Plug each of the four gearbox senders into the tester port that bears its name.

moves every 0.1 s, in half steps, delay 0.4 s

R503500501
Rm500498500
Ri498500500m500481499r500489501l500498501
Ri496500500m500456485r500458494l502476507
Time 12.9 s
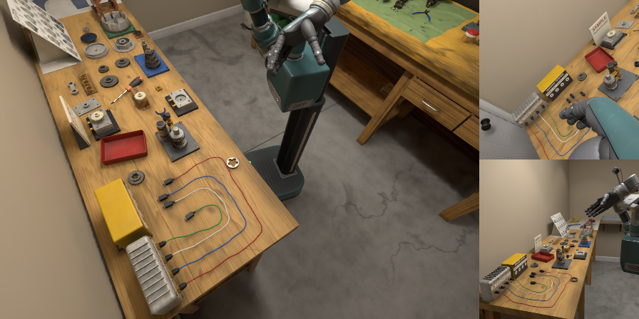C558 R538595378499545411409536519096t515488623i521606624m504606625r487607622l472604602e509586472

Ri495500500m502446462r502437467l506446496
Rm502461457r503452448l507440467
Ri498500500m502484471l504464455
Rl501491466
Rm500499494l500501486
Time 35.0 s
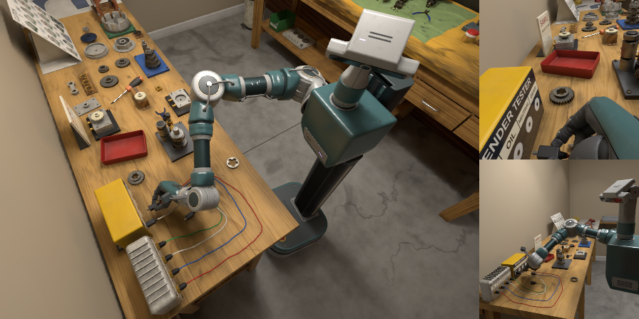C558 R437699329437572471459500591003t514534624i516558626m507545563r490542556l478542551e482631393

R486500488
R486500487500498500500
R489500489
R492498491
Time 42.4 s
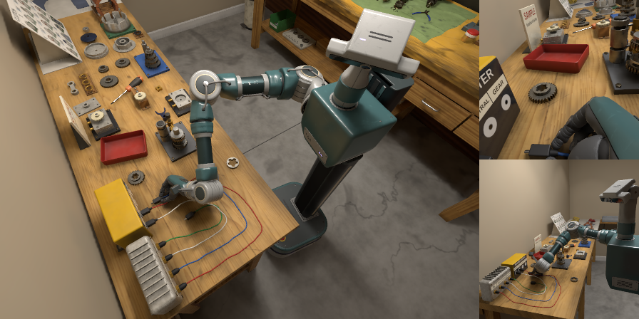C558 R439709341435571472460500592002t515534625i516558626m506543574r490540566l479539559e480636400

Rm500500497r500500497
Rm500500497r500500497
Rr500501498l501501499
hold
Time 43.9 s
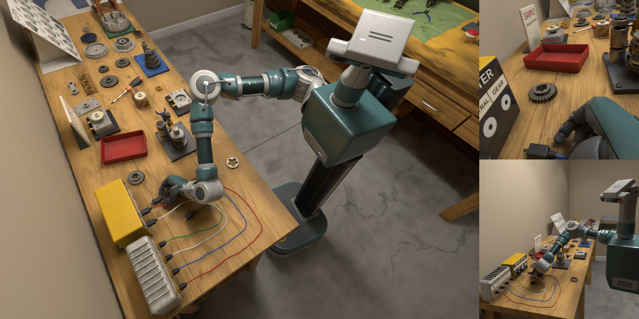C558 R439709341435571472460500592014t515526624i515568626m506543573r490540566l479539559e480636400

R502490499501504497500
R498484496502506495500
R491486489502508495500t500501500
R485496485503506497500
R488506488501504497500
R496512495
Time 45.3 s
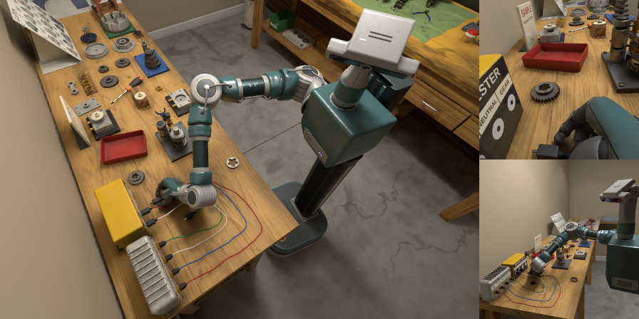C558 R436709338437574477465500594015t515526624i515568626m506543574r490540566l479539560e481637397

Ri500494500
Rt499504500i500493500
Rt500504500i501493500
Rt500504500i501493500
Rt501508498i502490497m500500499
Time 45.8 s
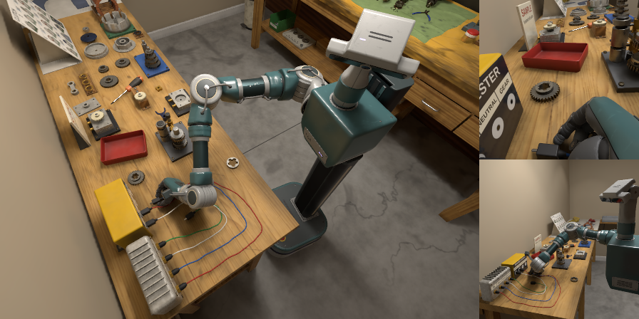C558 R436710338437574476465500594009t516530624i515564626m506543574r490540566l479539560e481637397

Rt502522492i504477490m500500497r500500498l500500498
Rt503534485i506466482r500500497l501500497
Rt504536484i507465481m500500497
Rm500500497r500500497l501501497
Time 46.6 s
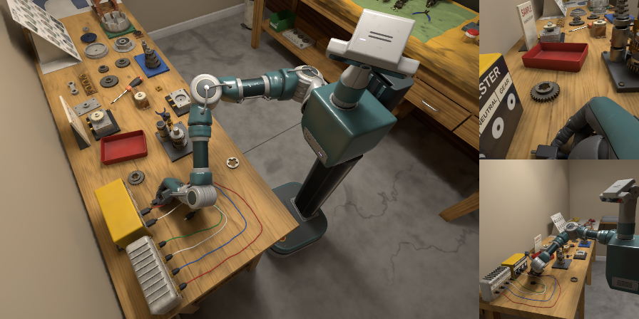C558 R436710338437574477465500594002t515533625i516557626m506544571r490540563l479539557e481637396

R502494499m500500497r500501497l500501498
R499472503500498500500
R493450509500494500500
R473448529500492500500m500501498r499501499l500501499
R455460543500490500500
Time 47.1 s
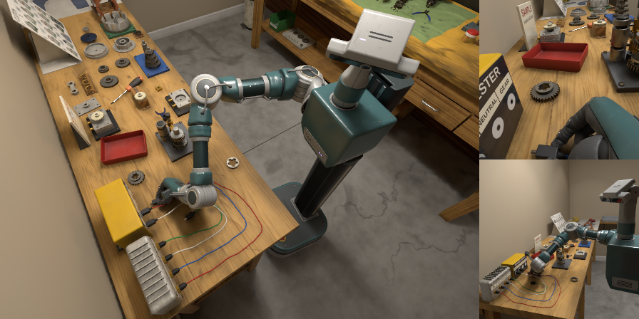C558 R436709338437574476465500594003t515533625i516557626m507544566r491540559l479540553e481637396

R454478546501490502500
R465492535501490502500r500502499
R482498519
R495498504500498500500
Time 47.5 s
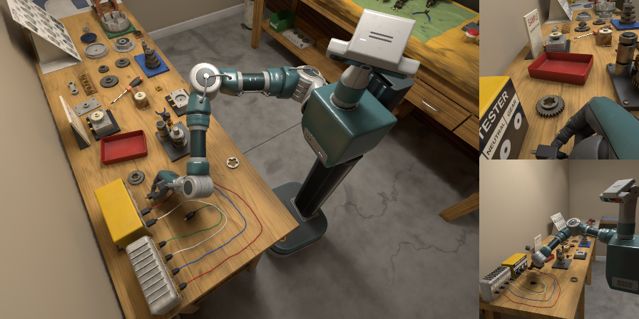C558 R432701342438574474461500592003t515533625i516557626m507545564r490542557l478541552e480632402

hold
hold
R491498495
R483500490502498499500
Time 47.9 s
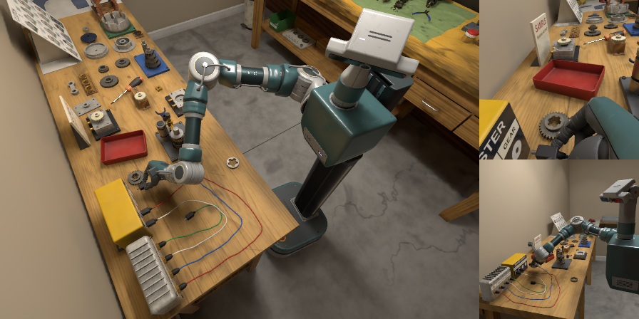C558 R425699349439574470456500590003t515533625i516557626m507545563r490543556l478542551e479629411

R481500486
R486498488
R492498491
R495498493
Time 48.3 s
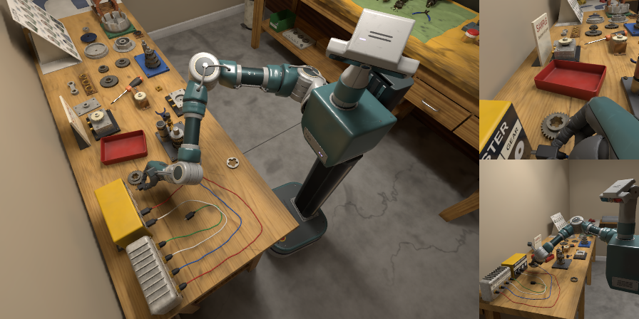C558 R424699348439574470456500590003t515533625i516557626m507545563r490543556l478542551e479629411

R497498493498502501500
R496498491498504501500
R493500490500504500500
R493500488
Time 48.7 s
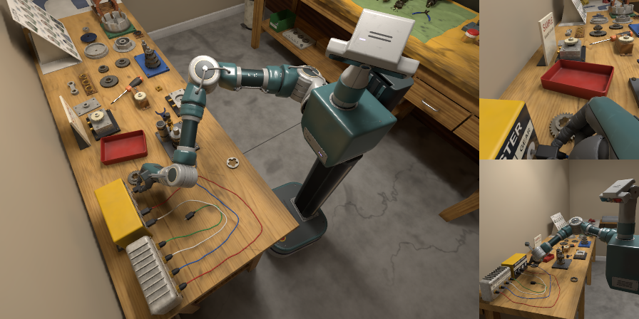C558 R421699346440574470455500589003t515533625i516557626m507545563r490543556l478542551e479630409

R489500485501502502500
R491500484498504501500
R493500488498502501500
Rt510533484
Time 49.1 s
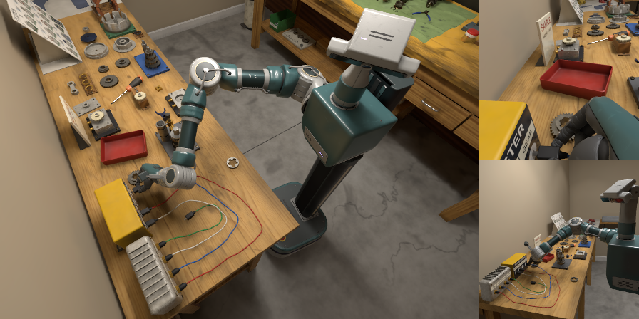C558 R420699345440575472458500591003t512534624i516558626m507545563r490543556l478542551e479631407

hold
R495500489
R495500489500500500500
R496498486502506499500
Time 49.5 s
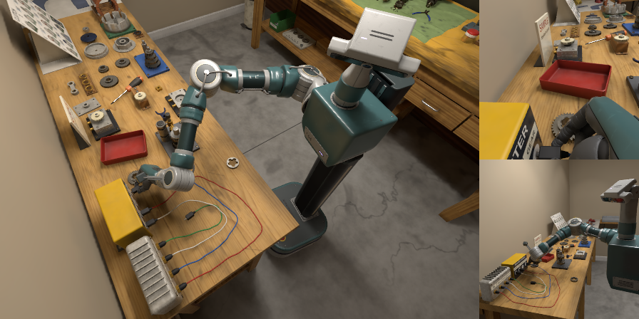C558 R419699345439574473460500592002t510535624i516558626m507545563r490543556l478542551e480632405

R497498482503512497500t512532485
R497498482501510497500
R494500485t508533485
hold
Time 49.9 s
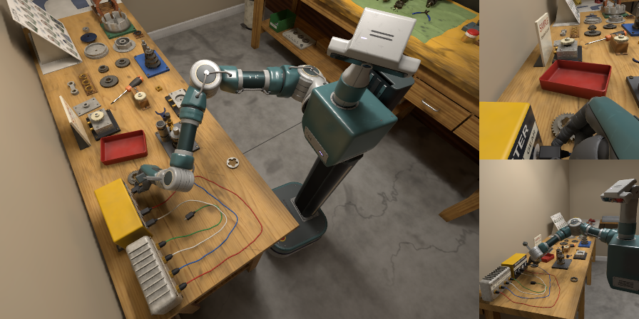C558 R419699345439575474461500592002t511535624i516558626m507545563r490543556l478542551e480632405

hold
hold
hold
R497500493
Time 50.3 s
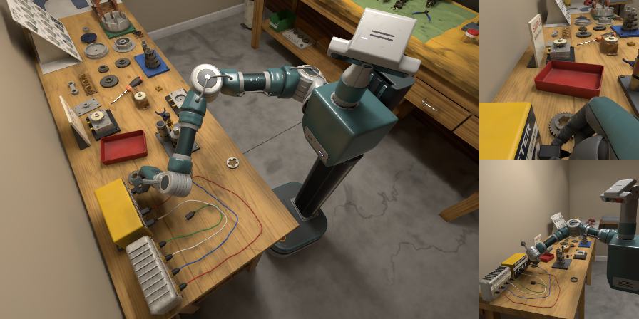C558 R420698344439576479467499594002t511535624i516559626m507545563r490543556l478542551e480632401

R498500496t507525490i505471487
R498500496500500500500t502509498i501490497
Rt499500500i500501500
Rt500499500i499501500
Rt501498500i500501500
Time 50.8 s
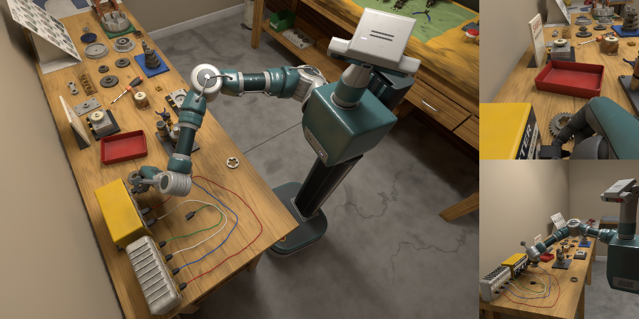C558 R419698344439576479466499594001t510536623i516559626m507545563r490543556l478542551e480632401

Rt502498500i500501500
R505496502t502495500i500505499m500500502r500499501l500499501
Rt503495500m500501504r500500503l500498504
Rt504497501i500502499m500499507r500499504l500499503
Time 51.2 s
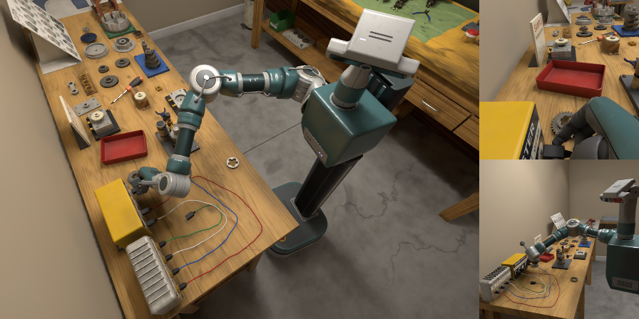C558 R419699343439576479466499594004t509534624i515562627m507545563r490543556l478542551e480632401

Ri500499499m500500504r500496505l501498503
R504500500499498503500m500498505r500498506l501498503
R514504507497492508500t501501500m500499504
R524506516495488513500r500501503
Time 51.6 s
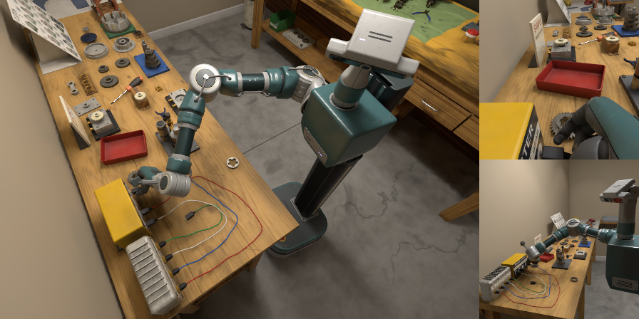C558 R419698343439576479466499594012t512529624i515566626m507545566r490543558l478540554e480632401

R526508521494486516500m499500502r500500502l500500501
R523506518493484514500t501500500
R515504509495490509500l500501501e499494518
hold
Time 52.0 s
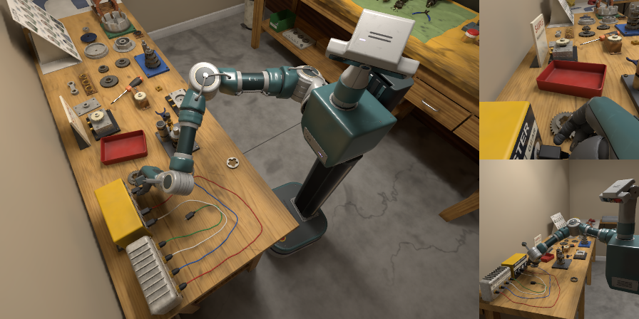C558 R420699344437574475463499593010t514529625i515565625m507543573r490540564l479538557e480632403

Rl501501501
hold
Rt500503500i500498500l500500501
R503498497t500505500i500496500
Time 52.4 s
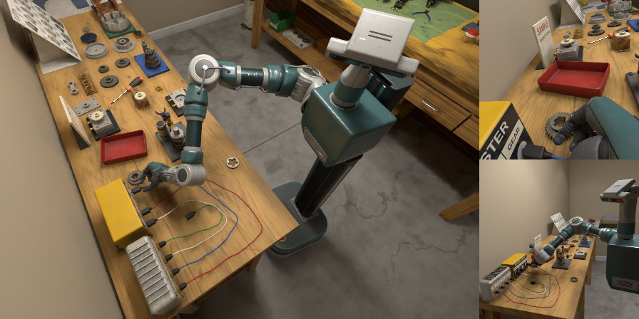C558 R424700347434567467455500589010t515529625i515565625m506543574r490540566l478539558e479630410

R502500495t500505500
Rt500505500i500496500
Rt500505500i500496500
R499498498t500505500i501496500
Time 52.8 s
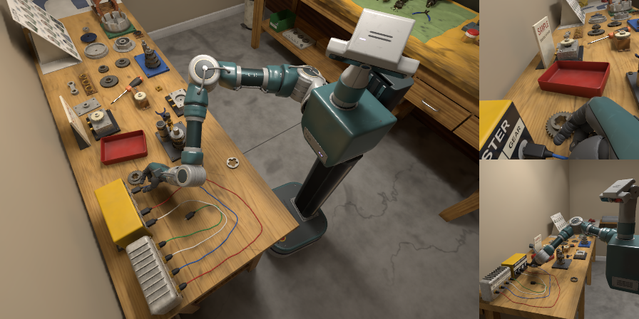C558 R424700347434567467455500590008t515531625i515564625m506543574r490540566l479539559e479630410

R496496495t500505500i501495500
R493494494i500496500
R494492496t501504499i500496499
R495494498t503510496i501490496m500500498r500500498l501500498
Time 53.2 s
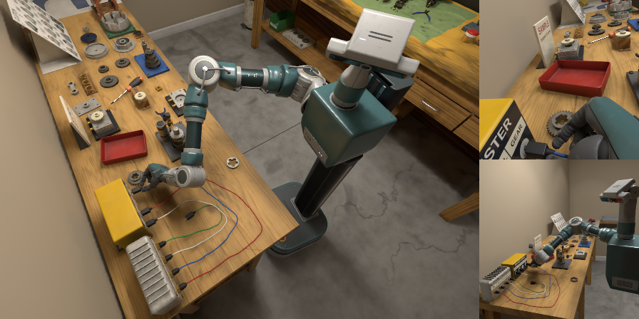C558 R424700346434567467455500590000t515537625i516559625m506543574r490540566l478539559e479630409

Rt505516493i503484493m501500497r500500497
R497498497t506517493i503484493m501500497r500500497l501500497
Rt504517494i503484494m500500497r500500497
Rt504510497i502490497m500500497r500500497l500500498
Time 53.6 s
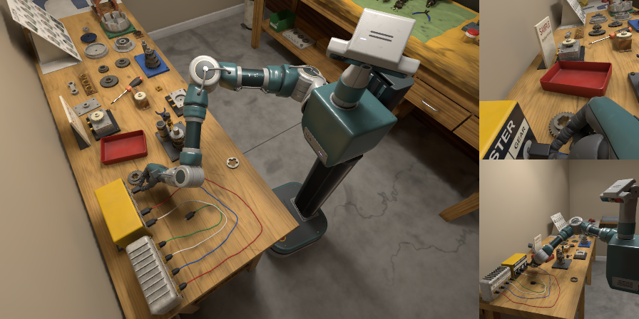C558 R423699346434567467456500590000t512539625i516557626m506543574r490540566l478539559e479630409

R497496493t503507498i501493498m500500497r500500497l500501498
R495494489
R494494485r500501499
R491496484
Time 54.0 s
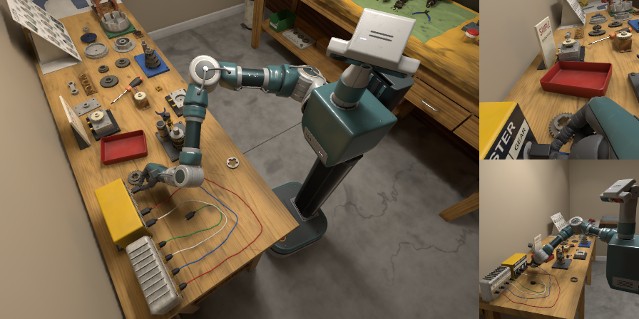C558 R422699346434567467456500590000t512541624i516557625m506543570r490540562l479539556e479630409

R489498485
R488498483
R487498480m500500501r499500501l500500501
R486500478
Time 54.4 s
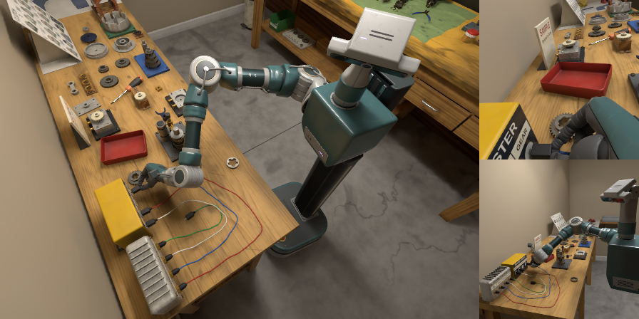C558 R422699346434568468456500590000t511541623i516558626m507543568r490541560l479540554e479630408

hold
Rt505506499i502487496m500500499r500501499
Rt506507498i503485495l500500499
hold
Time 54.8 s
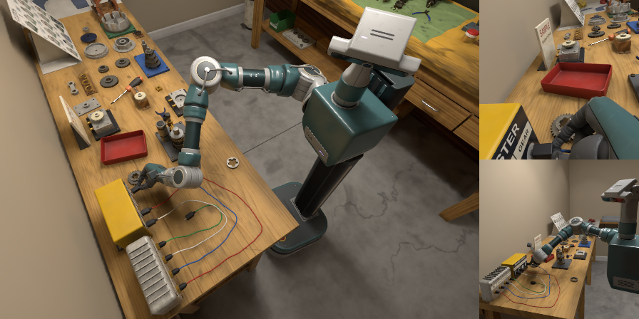C558 R422699346434568469457499590000t510544623i515560626m507543568r490541560l479540555e480631407

Rt506508497i503483494m500501498r500501498l500501498
R488500477t506509497i503481494
R489500474t506510496i503480493m500501497r500501498
R490502476t505509497i503482494l501500499
R490500481t504504499i502487496m500500499
Rt504502500i502489497m500499502r500499501l501500501
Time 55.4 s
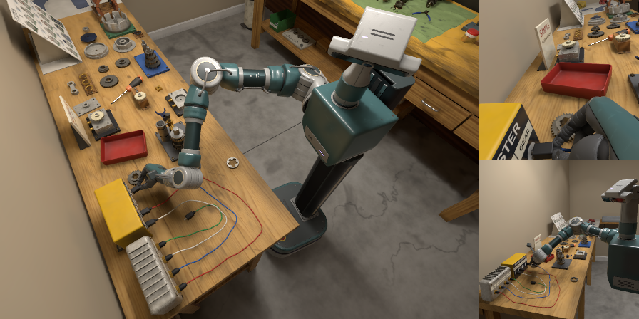C558 R422699345433568469457499590000t510545622i515561626m507544567r490542559l478540554e480631406

R488500481
Rt504503499m500499503r500499502l500499502
hold
R488500483
R496500491r500500501
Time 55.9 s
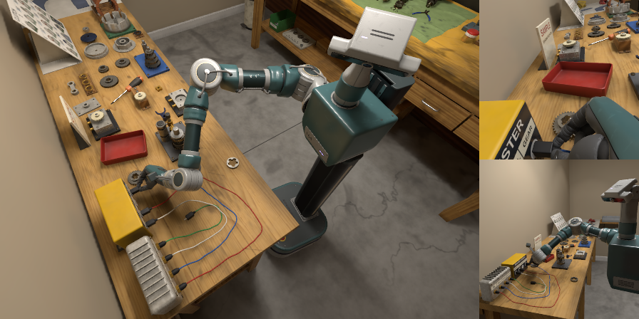C558 R422699344433568469457499590000t512545623i515561626m507544566r490542558l479541553e480631405

R503498501t503502500i502491498
R504498500t500501500i500497499
R504498498t499500500i500501500r500500499
Rt499499500i500502500
Rt500498500i500502500
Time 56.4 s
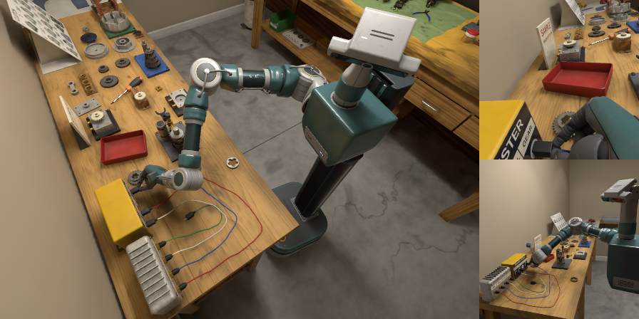C558 R422699344433568468457499590000t513545623i515561626m507544568r490541560l478540555e480631406

Rt500497500i500502500
Rt500496500i500504500
hold
Ri499503500
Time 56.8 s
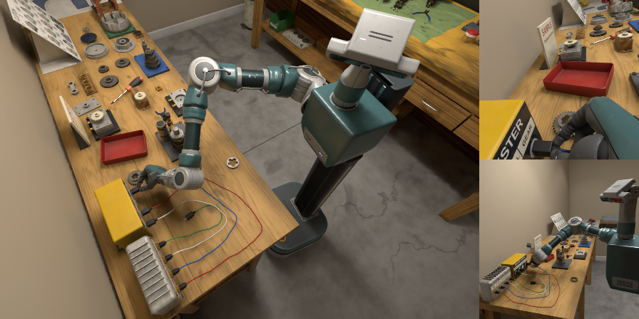C558 R422698344434567467456500590000t512544623i515563626m507544568r490541560l478540555e479630407

Rt501496500i500499499m500500501r500500502l500500501
R504496500t502493501m500500502r500499503l500499502
R514478503t502488501i500502499r500498503l501499503
R530458504m499500502r500499503
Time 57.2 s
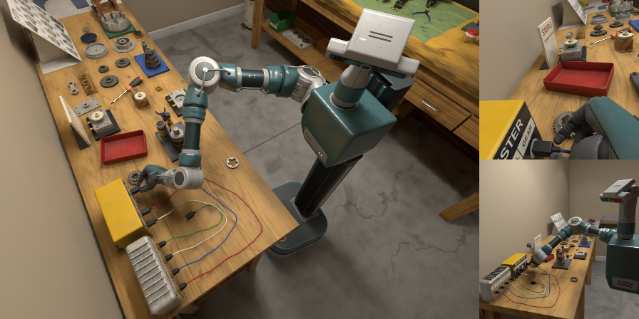C558 R422699344434567467456500590000t512540623i515567626m507544568r490541560l478540555e479630407

R563456495500498500500t501493500i500502500m499500502l500500502
R595470483500496500500t501497500m500500502r500500502l500500502
R610484473500492500500m500500502r500500502
R612494467500490500500m500500502
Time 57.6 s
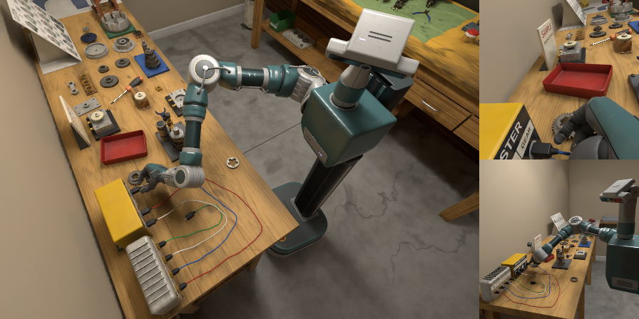C558 R424696345434567467455500590010t514530624i515567625m507544570r490540563l479539557e480629408

R612504467502488499500m500500502
R613514469502488499500
R609522475501488497500e507510451
R603528478501488497500e508514449
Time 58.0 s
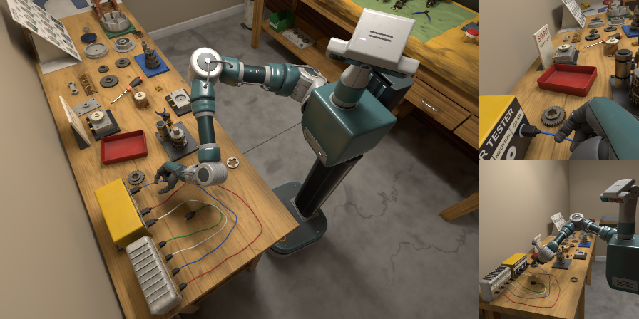C558 R443690341435567464452500588015t515526624i515569625m506543573r490540566l479539559e481624408

R587526480500488500500
R567522484500490500500
R538512492
hold
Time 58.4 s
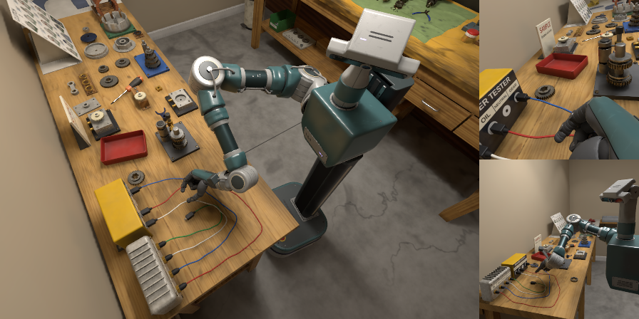C558 R466693335439568459444500583015t515526624i515569625m506543574r490540566l479539559e482624399

hold
hold
R482508484501502497500
R461518471503504497500
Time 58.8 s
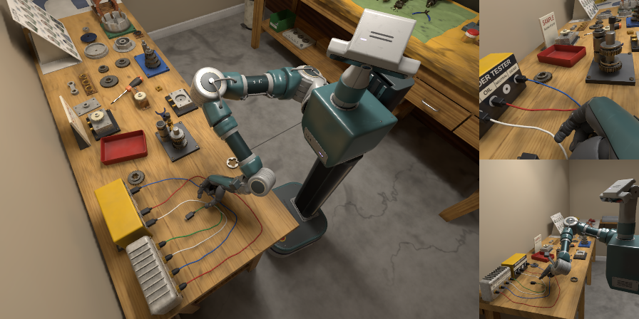C558 R478697333442568456440500580015t515526624i515569625m506543574r490540566l479539559e484628391

R455526467504506494500
R462528473504508494500
R475532482504508494500
R487534490
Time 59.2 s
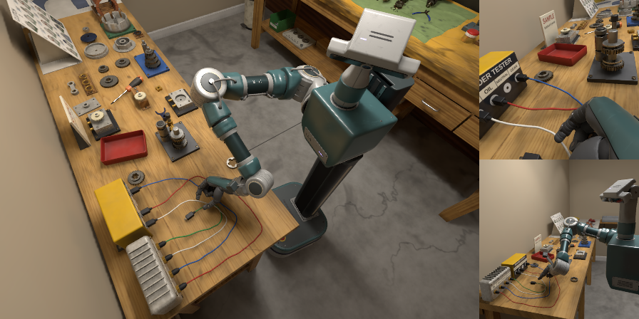C558 R475698331442569457440500580015t515526624i515569625m506543574r490540566l479539559e483628391

R498528494502502499500
R501520497
R502510499
hold
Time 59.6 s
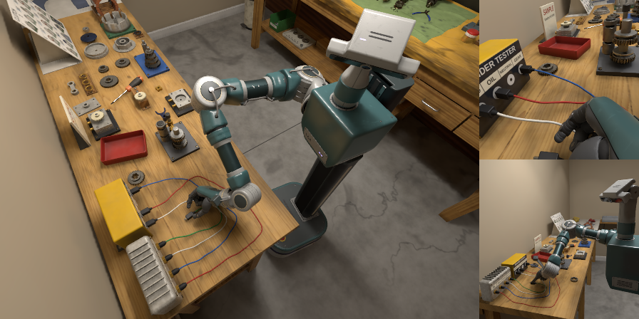C558 R468705326443573462445500583015t515526624i515569625m506543574r490540566l479539559e484632388

hold
Rt500502500i500498500
Rt500504500i500496500
Ri500495500
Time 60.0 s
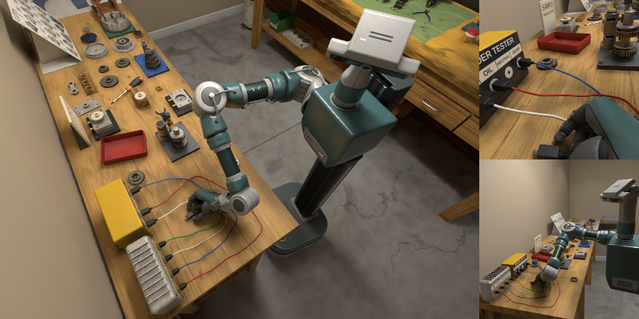C558 R467709325443573463445500584015t515526624i515569625m506543574r490540566l479539559e484635386

Rt500503500i500495500
Rt500503500i500495500
Ri500495500
Rt500503500i500495500
Rt500499500i500498500
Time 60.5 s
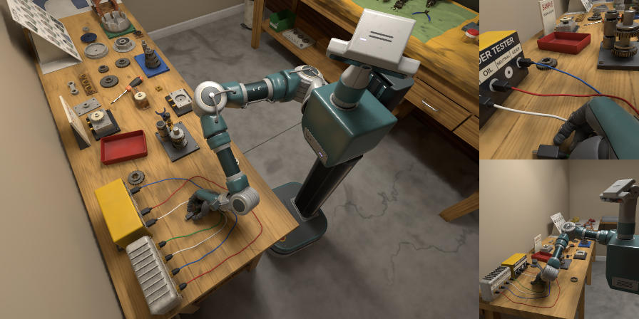C558 R467709325443573463445500584009t515529624i515564625m506543574r490540566l479539559e484635387

Rt501512497i502487496m500500499r500501499l500500499
Rt503525491i505475489m500500497r500500497l501500497
Rt504533485i507468483
Rt504533485m500500497r500500497l501501497
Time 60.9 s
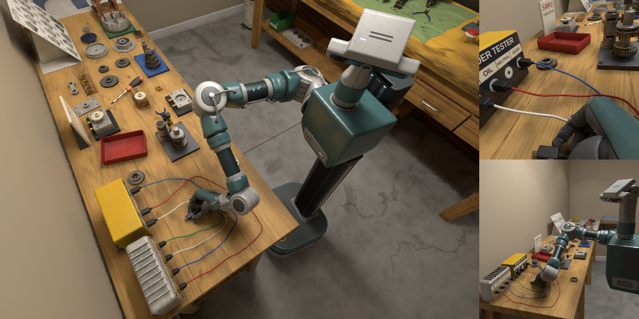C558 R467709326443573463445500584005t515531624i515560626m506543574r490540566l479539559e484635387

Rm500500497r500500497
Ri507468483m500500497r500500497l500500498
Rm500500497r500500497l500500498
R502496499
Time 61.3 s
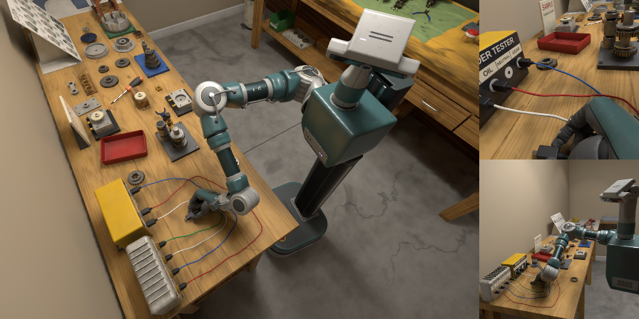C558 R467709325443573463445500584002t515533624i516558625m506544571r490540563l479539557e484635387

R502476499t504533485i507467483m500500497r500501497l500501498
R500450500
R486428508500502500500m500500497l500501498
R463420516500504500500r499501499
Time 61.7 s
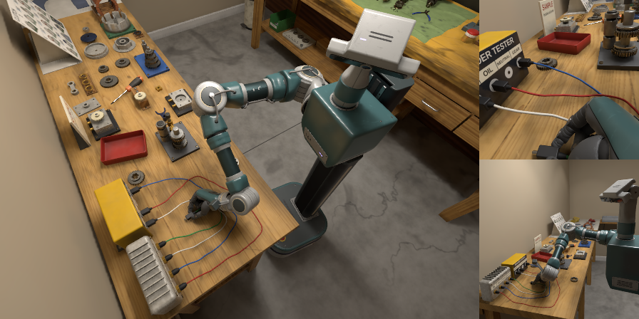C558 R467709325443573463445500584002t515533624i516558625m507544568r491540560l479540554e484635387

R434438528500504500500
R412464538500506500500m500501498r499501499l500501499
R401484542500506500500
R403496542500506500500
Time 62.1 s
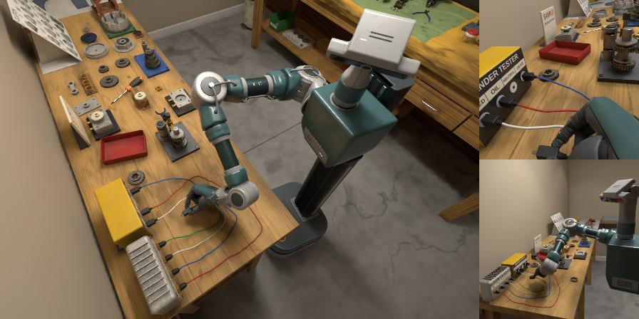C558 R465698327443573463446500584002t515533624i516558626m507544565r491541557l479541552e484630389

R413510535501506502500r500502500
R426522525
R453532512501504502500
R479536502500504500500
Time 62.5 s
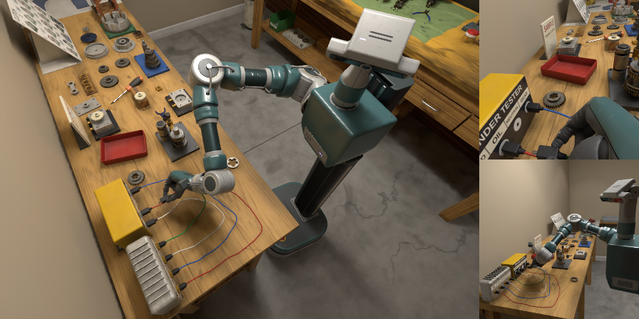C558 R446691335442573465449500586003t515533624i516558626m507545563r490542556l478542551e482624401

R497524497
hold
R504498498
hold
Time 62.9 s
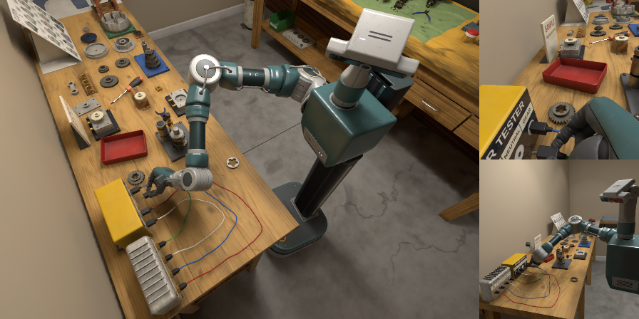C558 R432696339440573468452500588003t515533624i516558626m507545562r490543556l478542551e480627406

R501498497
R494500492500502500500
R486502487
R485502485500502500500
R486500488
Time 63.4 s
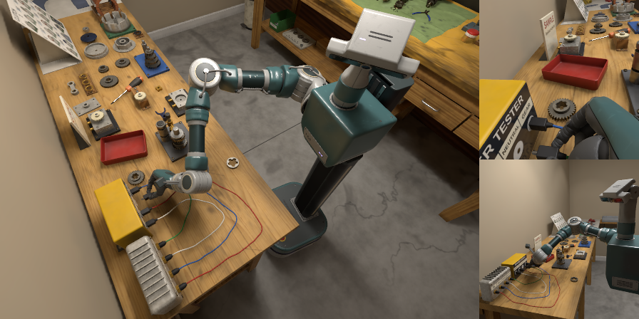C558 R431699339440573468453500588003t515533624i516558626m507545562r490544556l478542551e480629405

R492498492
R495498493
R495498493500502500500
R493498490
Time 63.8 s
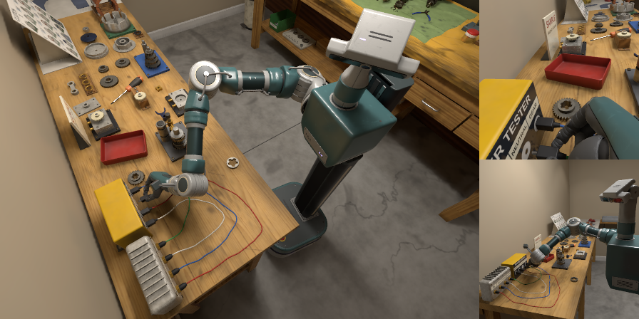C558 R428699337440573469454500589003t515533624i516558626m507545562r490544556l478542551e480631402

R491500489500504500500
R490500487
R489502485501502502500
R488502483499502503500t510531486
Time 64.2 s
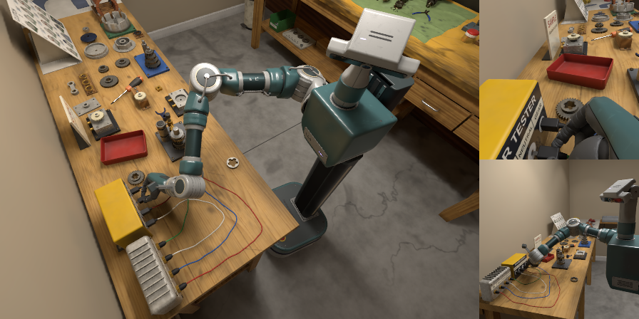C558 R427699336440574469455500589003t514534624i516558626m507545562r490544556l478542551e480631401

R492504486500502500500
hold
Rt514531486i507467482
hold
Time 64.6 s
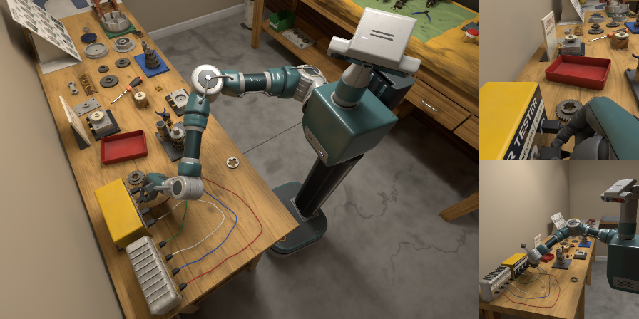C558 R426698336439574471457500590001t509535623i516558626m507545562r490544556l478542551e481632399

hold
hold
hold
hold
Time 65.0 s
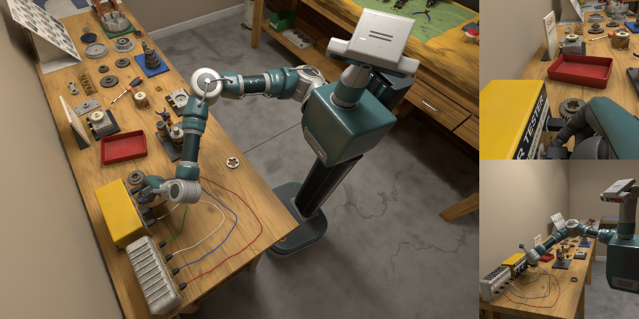C558 R425699334439574472458500591002t510535623i516558626m507545562r490544556l478542551e481633397

hold
hold
hold
hold
